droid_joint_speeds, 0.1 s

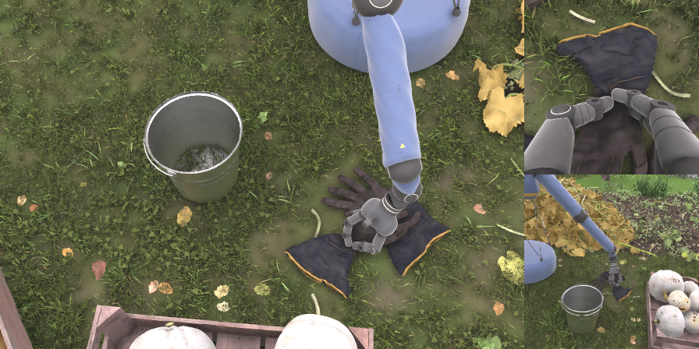R joints 40 14 -73 14 -31 -42 -121, 754 -504 27, 3 -54 -84, -98 -20 9, 10, tips 0 -8 170, 15 9 173, -15 40 179. Torso joints 467. Camera 1311 -914 1680, -47 13 -87, 38 92 -6

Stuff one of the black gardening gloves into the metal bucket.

[0.00, 0.16, -0.08, 0.34, -0.18, -0.11, 0.23, 1.00, 0.000, 0.000, 0.000, 0.000, 0.000, 0.000, 0.000, 0.000, 0.000, -0.001]
